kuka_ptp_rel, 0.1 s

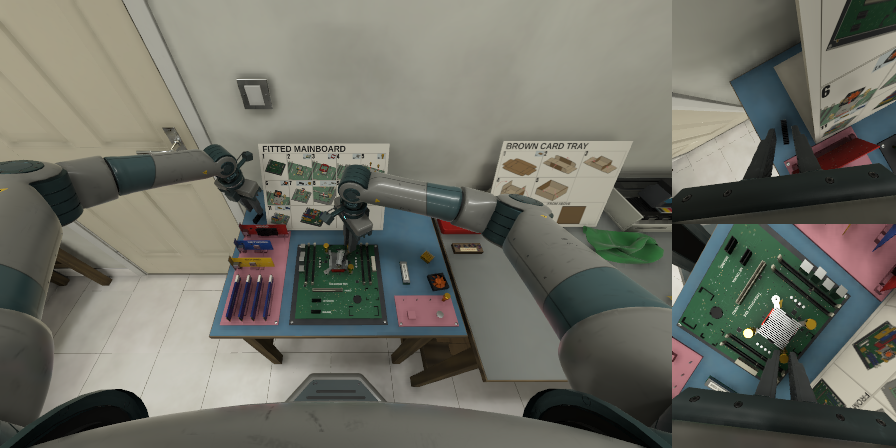R joints 62 21 -81 99 -116 92 137, 554 -44 72, 0 0 -100, 88 48 0, 17. L joints 78 41 -102 80 -102 57 -156, 717 295 56, 20 -7 -98, -35 -94 0, 29. Torso joints 805. Base. Head 0 52. Camera 133 1 723, 61 0 -79, 0 -100 0

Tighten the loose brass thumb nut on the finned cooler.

R: PTP_REL {A1 -0.09, A2 -0.02, A3 0.11, A4 0.00, A5 -0.08, A6 0.08, A7 1.26}
R: GRIP(10.6)
